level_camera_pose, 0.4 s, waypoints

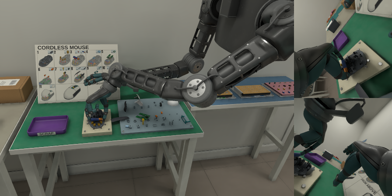R -229 498 907, -75 61 -27, -57 -79 -21, 96, tips 15 -12 123, 21 106 124, 4 106 125, -13 107 122. L -196 548 763, 3 97 -25, 98 1 18, 33, tips 15 -14 124, 15 -80 125, 7 -43 67, -10 -41 59. Base. Camera 587, 2 50 87, 100 -5 0
R443624477425561473443421479096t500500500i500500500m500500500r500500500 L451637441503597475598501518033t500500500i500500500m500500500r500500500 B500500500

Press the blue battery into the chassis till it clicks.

L451633441504597475598500517033m500500506r500501505 B499500500
